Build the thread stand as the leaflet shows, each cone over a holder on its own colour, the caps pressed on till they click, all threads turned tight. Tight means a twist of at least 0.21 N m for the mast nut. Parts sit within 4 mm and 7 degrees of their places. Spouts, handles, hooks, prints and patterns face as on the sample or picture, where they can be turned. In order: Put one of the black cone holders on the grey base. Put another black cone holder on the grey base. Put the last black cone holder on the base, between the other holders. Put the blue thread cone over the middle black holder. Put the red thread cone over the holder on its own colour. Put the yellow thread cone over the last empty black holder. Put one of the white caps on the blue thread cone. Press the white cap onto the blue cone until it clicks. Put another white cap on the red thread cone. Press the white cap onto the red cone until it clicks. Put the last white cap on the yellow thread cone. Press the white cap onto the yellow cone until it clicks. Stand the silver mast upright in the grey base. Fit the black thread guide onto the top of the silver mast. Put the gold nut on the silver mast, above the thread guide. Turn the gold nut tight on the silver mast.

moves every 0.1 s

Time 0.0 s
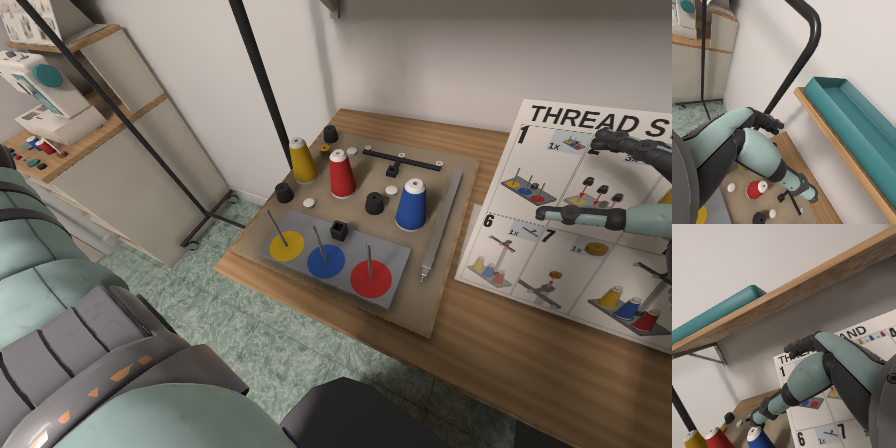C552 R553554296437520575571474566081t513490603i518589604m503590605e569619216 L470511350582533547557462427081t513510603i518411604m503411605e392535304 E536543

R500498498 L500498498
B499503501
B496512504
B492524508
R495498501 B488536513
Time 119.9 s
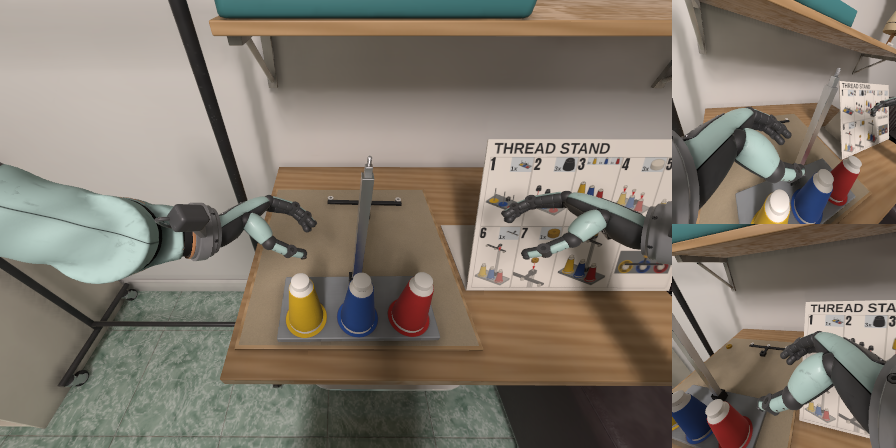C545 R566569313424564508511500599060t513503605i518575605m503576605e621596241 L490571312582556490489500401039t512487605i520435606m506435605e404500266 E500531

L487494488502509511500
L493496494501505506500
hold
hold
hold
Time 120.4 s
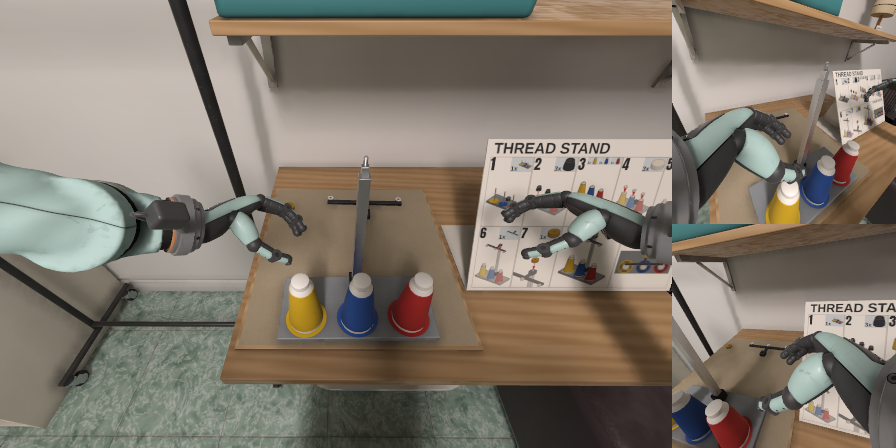C545 R566569313424564508511500599060t513503605i518575605m503576605e621596241 L487570309575564485480500402041t512487605i520434605m506434606e400498261 E500531

hold
hold
hold
B501500502
B504499513
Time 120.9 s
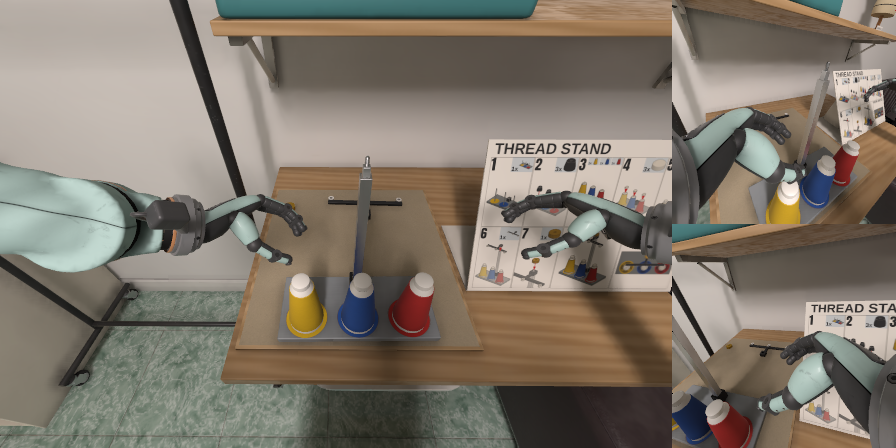C544 R566569313424564509511500599060t513503605i518575605m503576605e621596240 L487570309575564485480500402041t512487605i520434605m506434606e400498261 E500531

B509497529
B513496546
B517495557
B519494562
B519495561
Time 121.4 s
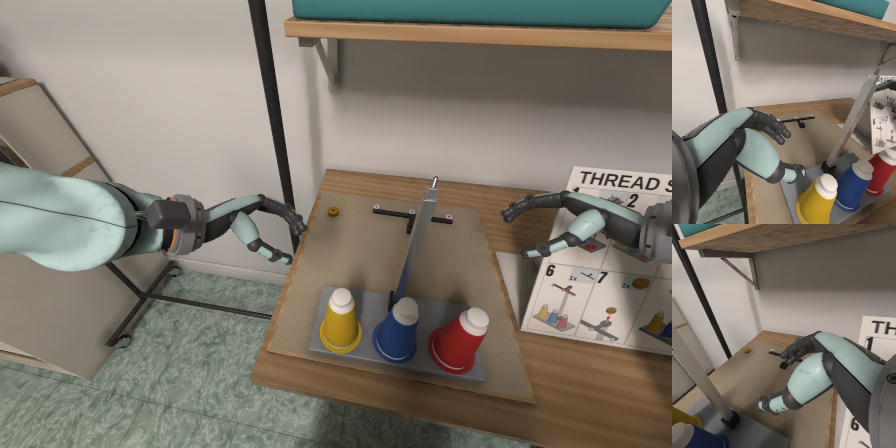C545 R566570313424564508511500599060t513503605i518575605m503576605e622596237 L487570309575564485480500402041t512487605i520434605m506434606e401498262 E500531

B516496554
B512496541
B507498524
hold
hold
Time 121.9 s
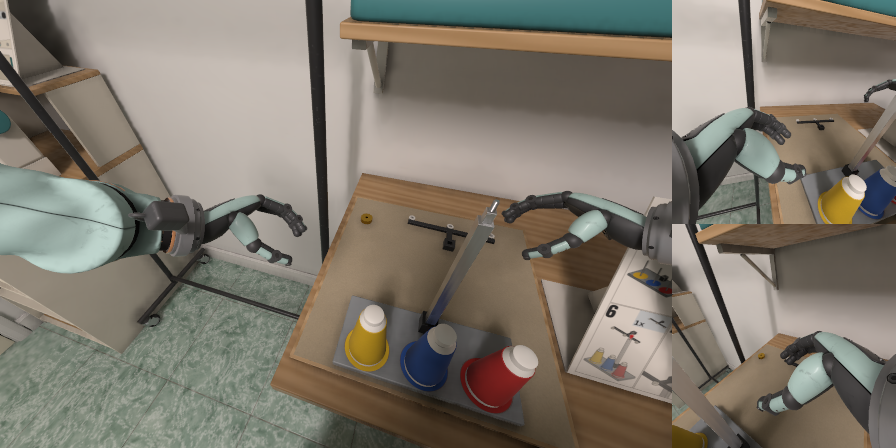C545 R566569312424564508511500599060t513503605i518575605m503576605e621596240 L487570308575564485480500402041t512487605i520434605m506434606e400498260 E500531

hold
hold
hold
hold
hold
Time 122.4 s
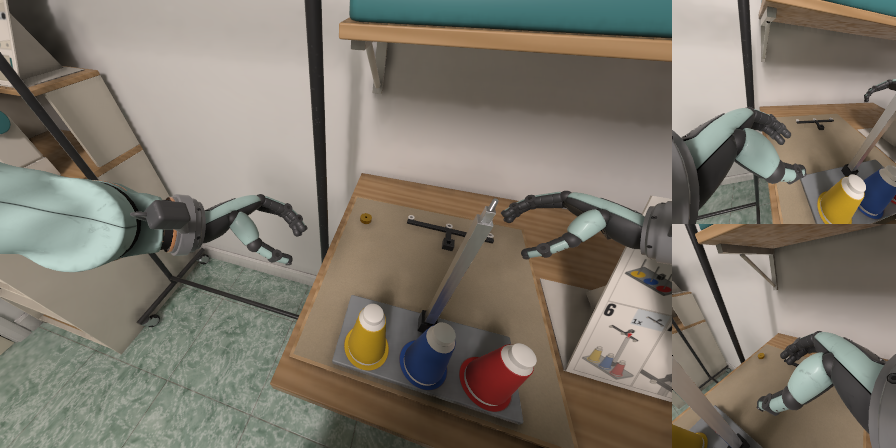C545 R566570313424564508511500599060t513503605i518575605m503576605e621596241 L487570309575564485480500402041t512487605i520434605m506434606e400498261 E500531

hold
R499503507499508495500t500505500i500494500m500495500
R499508517498517490500
R499510522497522487500t500505500i500494500m500495500e506479518
R499511524495524486500t500505500i500495500m500495500e505473526
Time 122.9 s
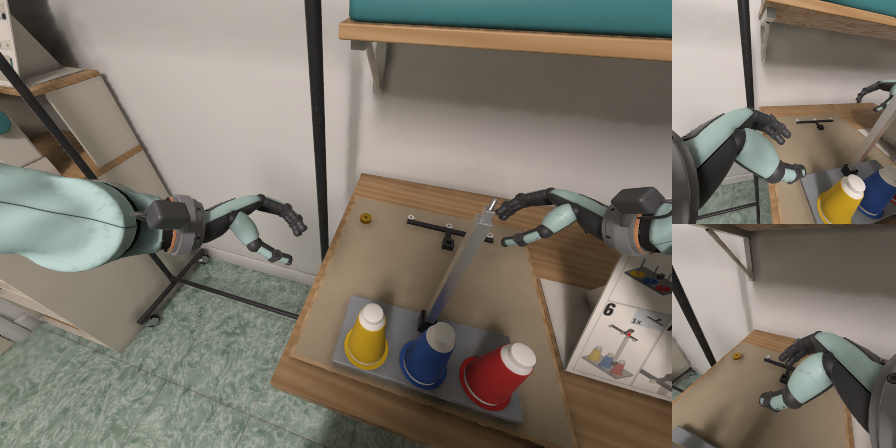C545 R566573320436574521531501595050t513508605i518569605m503571605e623590245 L487570309575564485480500402041t512487605i520434605m506434606e400498261 E500531

R499511525494525486500t500504500m500495500e502467532
R499511525493526487500t500504500e496466538
R500512526492526487500t500509499i500494499m500497499e488469543
R500512526491526488500t500501500i500499500m500499500e481473545
R499513526489525489500t500506499i500496500m500497500
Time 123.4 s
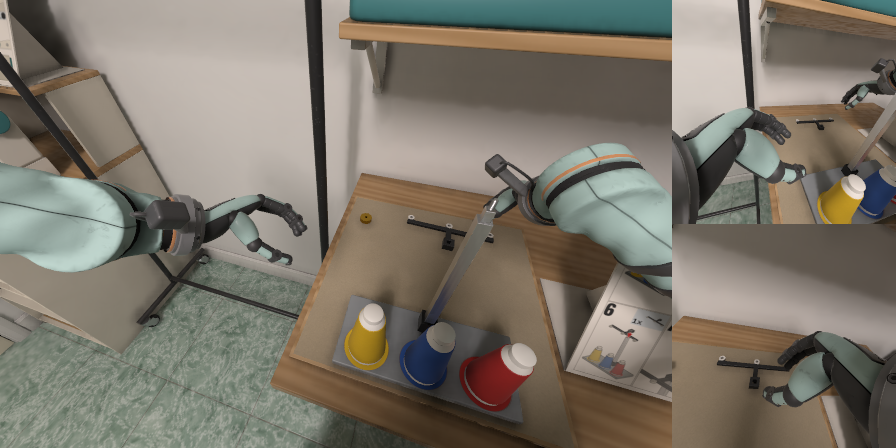C545 R567582336472591531575501566037t513515604i518564605m504566605e620573265 L487570309575564485480500402041t512487605i520434605m506434606e400498261 E500531

R498513524489524491500t500498501i500502501m500500501e474473540
R498510517492519493500t500498500e480472529
R498508511494513495500m500501500e488460519
R497508508494509497500e490438514
R499508507494509498500i500501500e483426512
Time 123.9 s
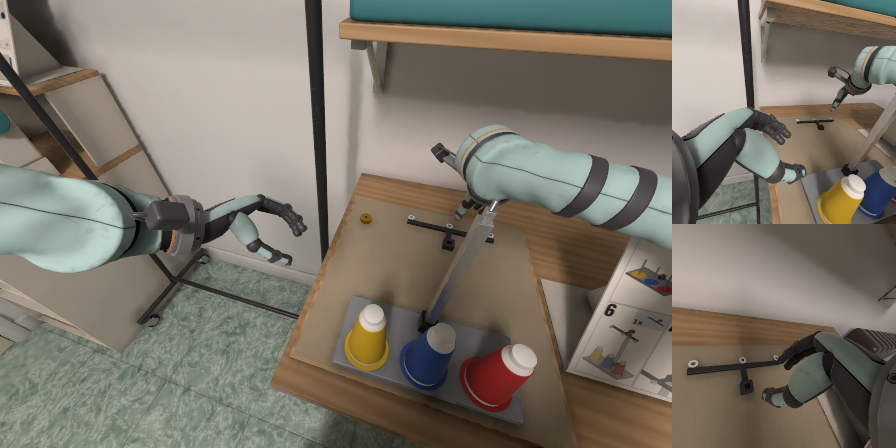C545 R567589344490597522591500542039t513513604i518565606m504565605e611551280 L487570309575564485480500402041t512487605i520434605m506434606e400498260 E500531

R501509508493512498500e471430513
R503514512490517497500e454445520
R504518515488522496500e446471525
R503521514487524497500e448497526
R501526510486524498500e451518526
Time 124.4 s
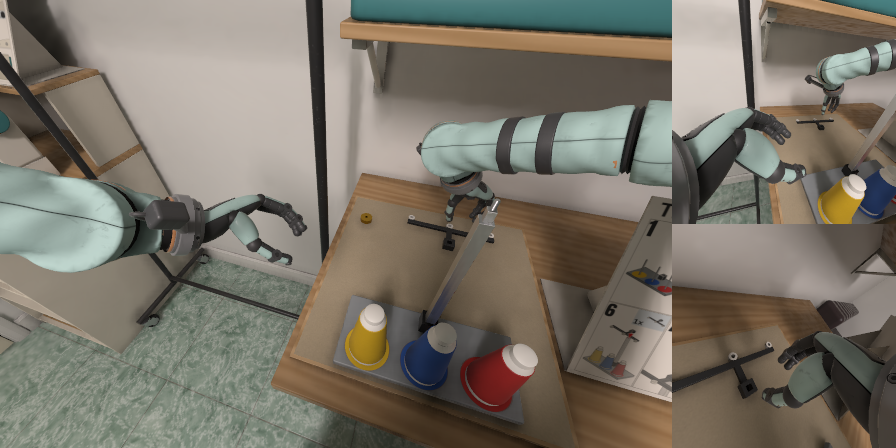C545 R569600351500600502600500505040t513513604i518566606m504565605e589528290 L487570309575564485480500402041t512487605i520434605m506434606e401498260 E500531

R501529506485524500500e454530523
R501528503486524501500
R501525501488521502500
R501520500491517502500
R501510499495510502500
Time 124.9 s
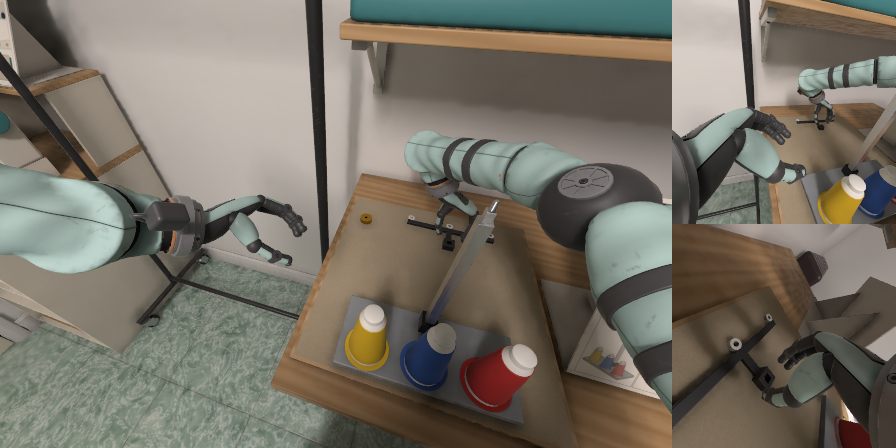C545 R568614352493598480594500467040t513513604i518566606m504565605e568547299 L487570308575564485480500402041t512487605i520434605m506434606e401498260 E500531

R501502498
hold
hold
hold
hold
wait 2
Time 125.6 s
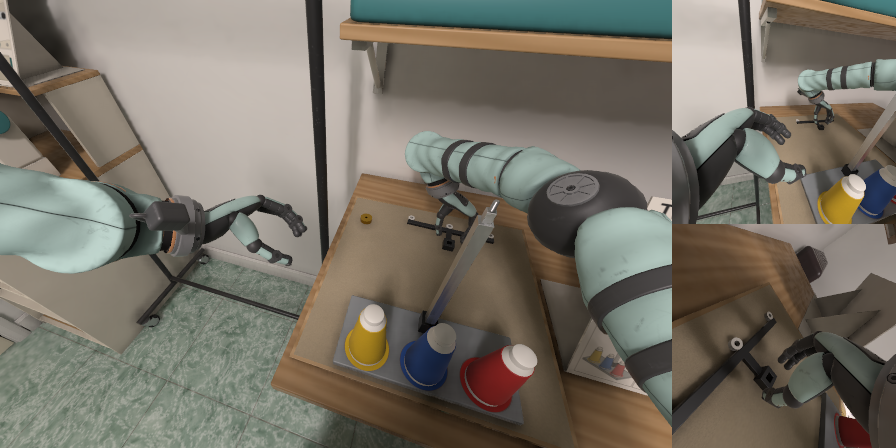C545 R569614352493598480594500466040t513513604i518566606m504565605e566549299 L487570309575564485480500402041t512487605i520434605m506434606e401498260 E500531

hold
R501498496
hold
hold
hold
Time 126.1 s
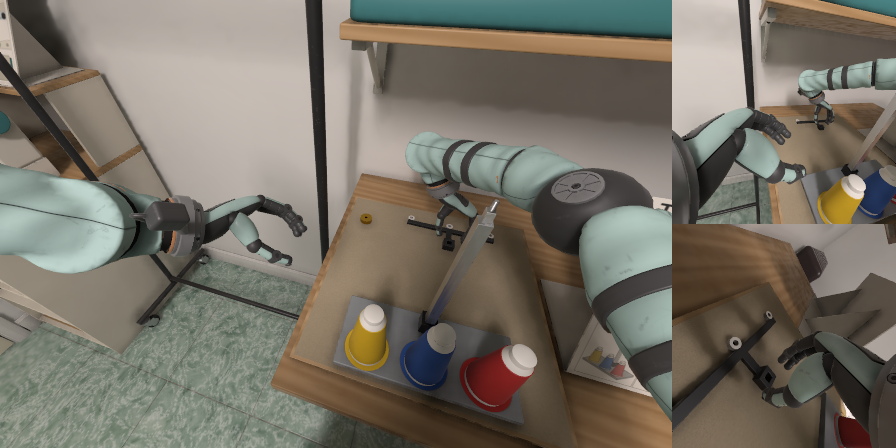C545 R569614352493598480594500466040t513513604i518566606m504565605e567548299 L487570309575564485480500402041t512487605i520434605m506434606e401498260 E500531

R501505498t500505500i500495500m500495500
R501512497t501510499i500493499m500497499
R501513497t500501500i500498500m500499500
R501511497t500504500i500496500m500498500
R501506497501499499500t501516496i500488497m500493499
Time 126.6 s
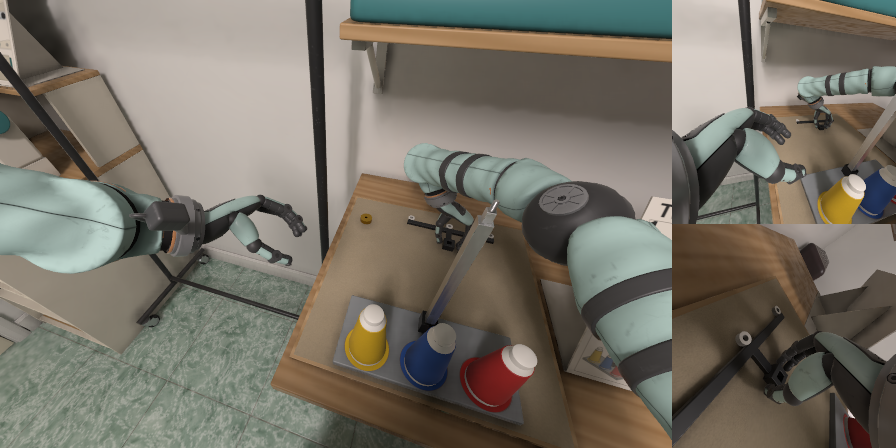C545 R569620351493598480594500466028t513520604i518560605m504562605e566552299 L487570309575564485480500402041t512487605i520434605m506434606e401498260 E500531

Rt500502500i500498500m500499500
R500499498500500500500t499495501i500503501m500501501
Rt499493501i500505501m500502501
hold
R501499497t500502500i500498500m500497500
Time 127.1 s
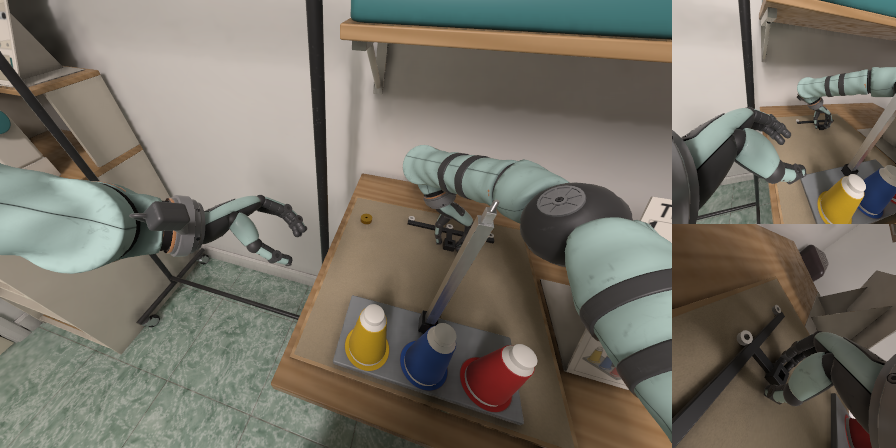C545 R569620352494598480594499467030t512517604i518559605m504561605e566553299 L487570309575564485480500402041t512487605i520434605m506434606e401498260 E500531

Rt500505500i500495500m500495500
Rt500505500m500495500
Rt500505500i500495500m500495500
Rt500502499i500497499m500499499
Rt501509498i499494498m500498499
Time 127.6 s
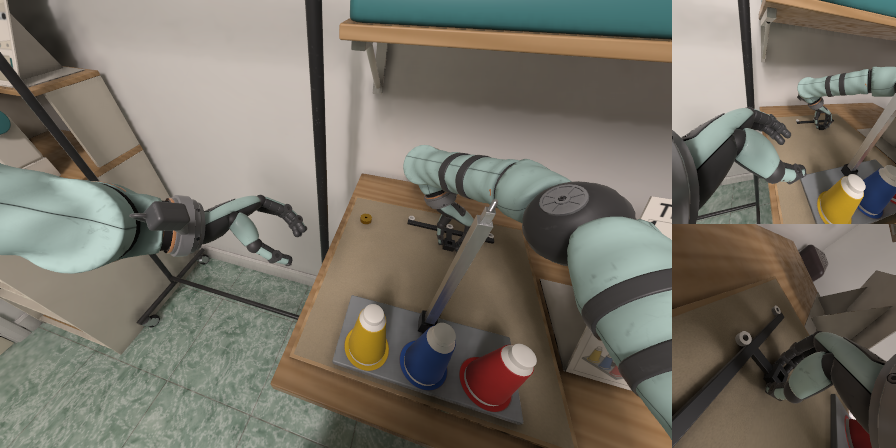C545 R569620352494598480594499466022t513521604i518556606m504556605e566552299 L487570309575564485480500402041t512487605i520434605m506434606e401498260 E500531

R499497498t501514496i499490497m500496498
R500486498500496500500t501516496i499489497m500495498
R500474498500490500500t501513496i500491497
R500465498500482500500t501511497i500492498m500496499
R500460498500474501500t501513497i500491498m500495499
